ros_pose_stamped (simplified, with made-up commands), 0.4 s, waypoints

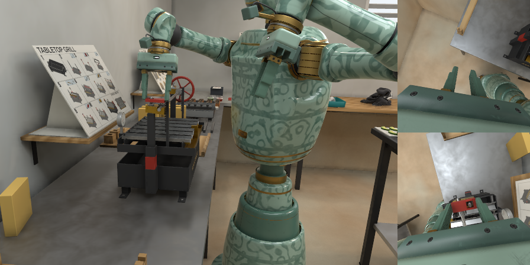R 517 92 333, 14 21 -97, 87 -50 2, 55. L 400 432 391, 37 0 -93, -32 -94 -13, 28. Base. Camera 798 988 484, -41 -87 -27, -91 42 3
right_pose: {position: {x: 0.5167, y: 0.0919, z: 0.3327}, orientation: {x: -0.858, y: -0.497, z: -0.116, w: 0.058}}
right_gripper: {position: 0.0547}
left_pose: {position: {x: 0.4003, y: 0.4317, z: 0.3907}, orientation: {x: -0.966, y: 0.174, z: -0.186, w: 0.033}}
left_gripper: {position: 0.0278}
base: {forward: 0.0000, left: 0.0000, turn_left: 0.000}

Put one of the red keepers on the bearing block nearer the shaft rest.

right_pose: {position: {x: 0.5176, y: 0.0918, z: 0.3213}, orientation: {x: -0.858, y: -0.496, z: -0.117, w: 0.059}}
right_gripper: {position: 0.0447}
left_pose: {position: {x: 0.4002, y: 0.4311, z: 0.3911}, orientation: {x: -0.966, y: 0.174, z: -0.186, w: 0.033}}
base: {forward: -0.0001, left: -0.0002, turn_left: 0.000}
